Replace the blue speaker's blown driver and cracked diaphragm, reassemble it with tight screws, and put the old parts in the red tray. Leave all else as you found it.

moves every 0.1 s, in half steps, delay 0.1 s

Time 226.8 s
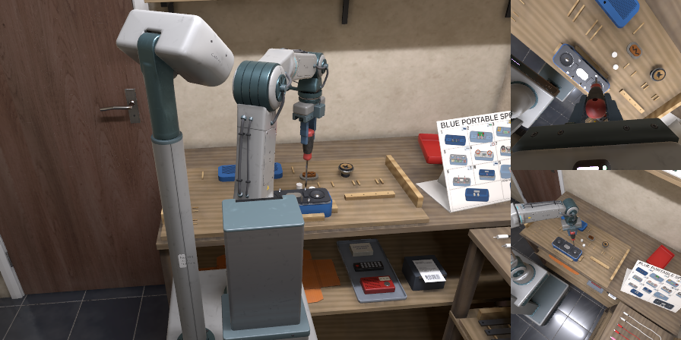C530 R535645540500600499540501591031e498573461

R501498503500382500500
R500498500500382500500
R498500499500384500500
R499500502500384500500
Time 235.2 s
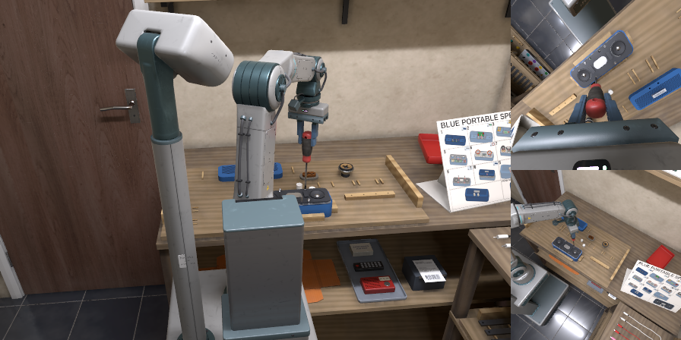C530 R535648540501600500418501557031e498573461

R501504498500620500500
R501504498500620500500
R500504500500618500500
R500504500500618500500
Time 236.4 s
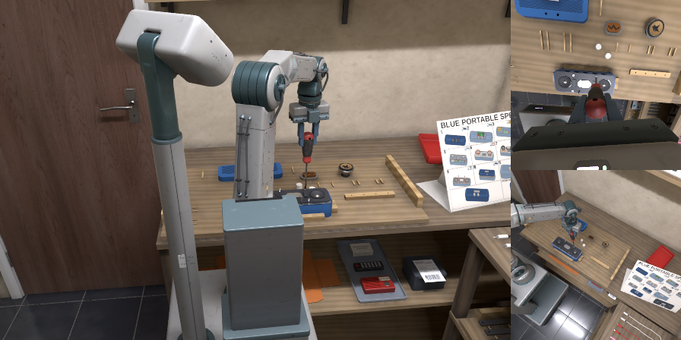C530 R535648540499600499597501524031e498573461

R500494500
R500484500500492500500
R500486500500452500500
R502494501500408500500
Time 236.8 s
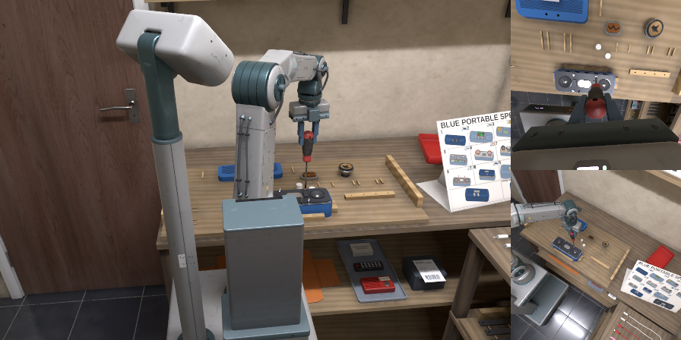C530 R535646540499600499595501531031e498573461

R502498501500386500500
R500500500500382500500
R500500500500384500500
R502498501500384500500
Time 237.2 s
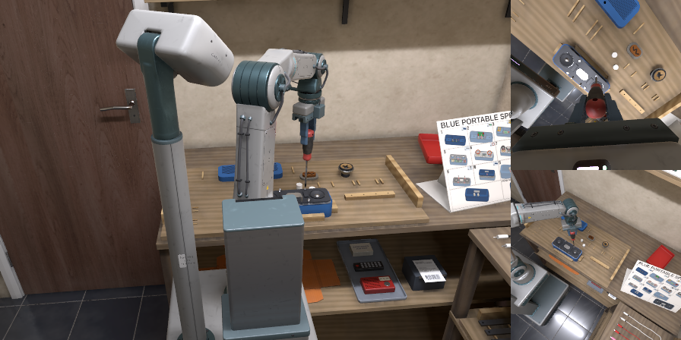C530 R535645540500600499550501586031e498573461

R502498501500382500500
R499500502500382500500
R499500502500384500500
R500500500500384500500
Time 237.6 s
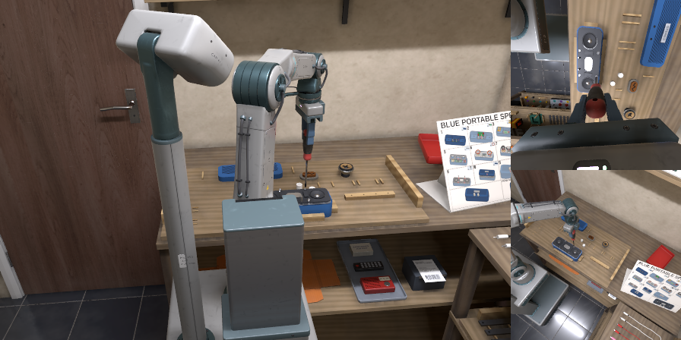C530 R535645540501600499465501594031e498573461

R500500500500382500500
R498500499500382500500
R498498499500382500500
R500498500500382500500
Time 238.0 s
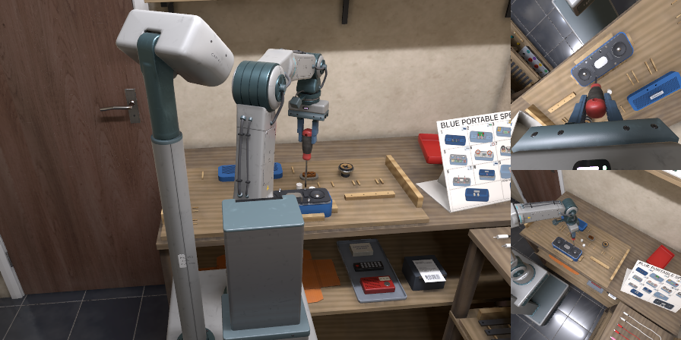C530 R535646540501600500403501523031e498573460

R500500500500382500500
R498500499500384500500
R498498499500384500500
R500498500500382500500
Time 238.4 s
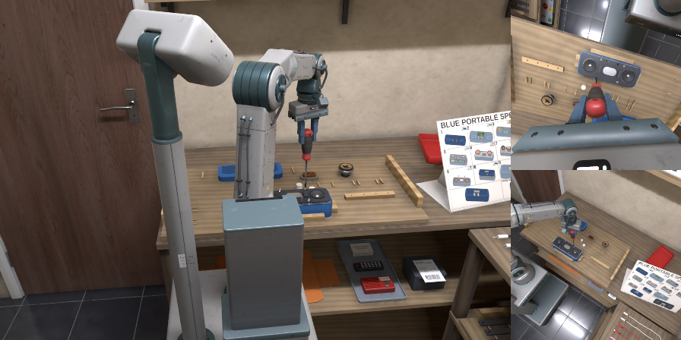C530 R534645540501600501414501448031e498573460

R500500500500382500500
R500500500502382501500
R499500497502382501500
R501502498500392500500
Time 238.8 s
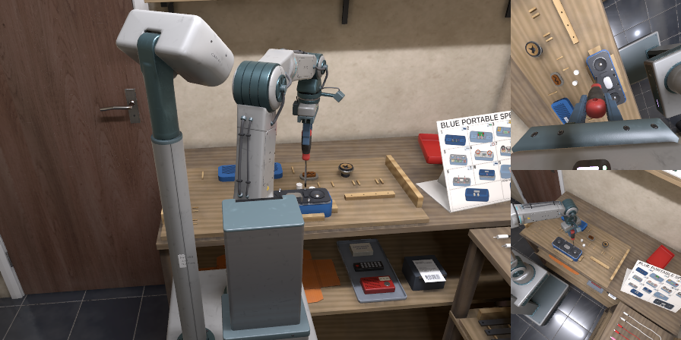C530 R534645540499600501497501400031e499573460

R500510500501432498500
R499518502500484500500
R500514500500544500500
R500506500500592500500
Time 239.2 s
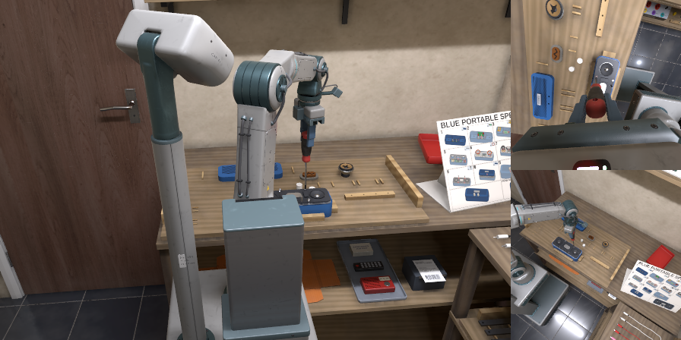C530 R534648540499600501531501405031e499573460

R500504500500614500500
R501504503500618500500
R502504501500620500500
R502504501500620500500
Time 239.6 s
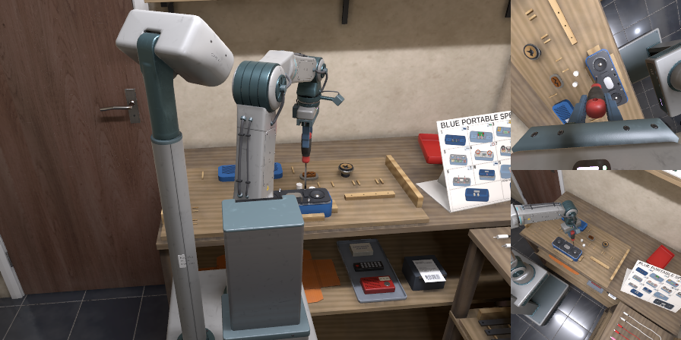C530 R534648540500600501451501413031e498573460

R502504501500620500500
R502504501500620500500
R502504501500618500500
R502504501500618500500
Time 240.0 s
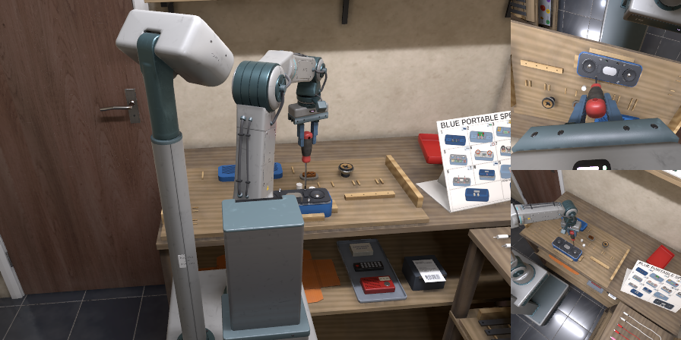C530 R534648540501600501401501483031e498573460

R502504501500620500500
R503504499500620500500
R503504499500620500500
R502504501500620500500
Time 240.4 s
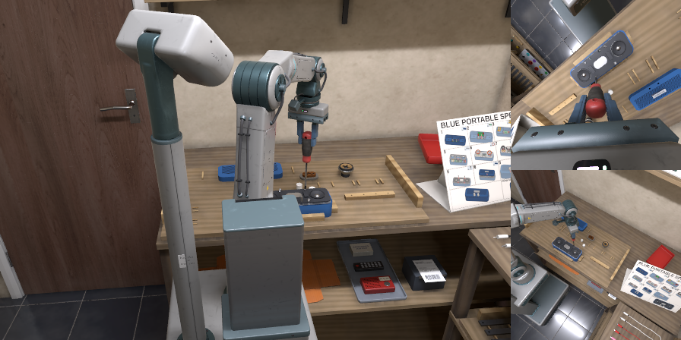C530 R535648540501600500417501556031e498573461

R500504500498618499500
R500504500500618500500
R501504498500620500500
R501504498500620500500
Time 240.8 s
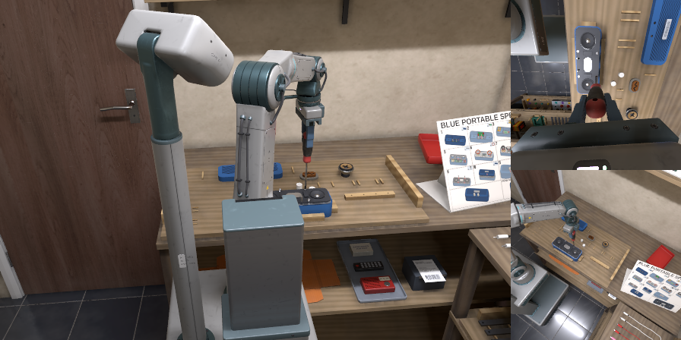C530 R535648540501600499491501600031e498573461

R500504500500620500500
R500504500500620500500
R500504500500618500500
R500504500500610500500
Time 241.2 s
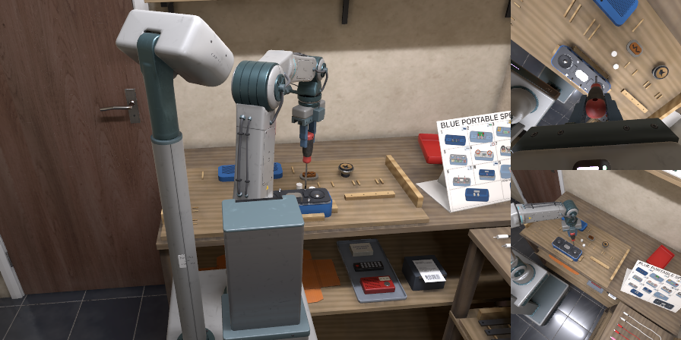C530 R535648540500600499578501562031e498573462

R500504500500570500500
R500504500500528500500
hold
hold
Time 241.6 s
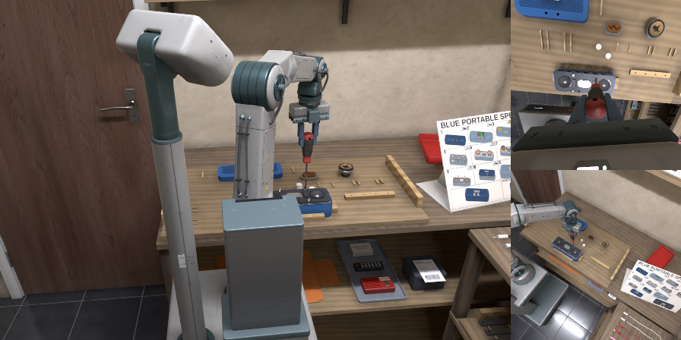C530 R535648540499600499597501524031e498573462

R500494500
R500484500500492500500
R500484500500452500500
R502494501500408500500
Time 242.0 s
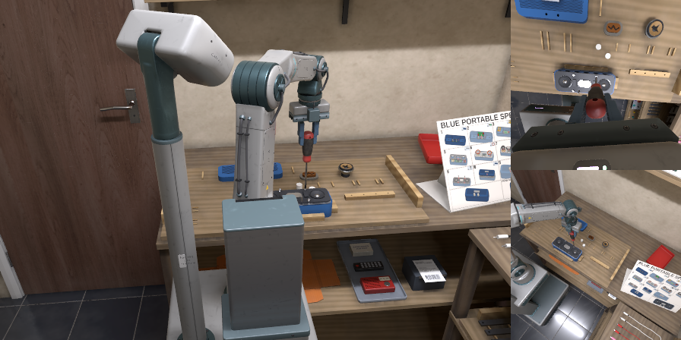C530 R535646540499600499595501531031e498573461

R502500501500386500500
R502500501500382500500
R500498500500384500500
R499500502500384500500
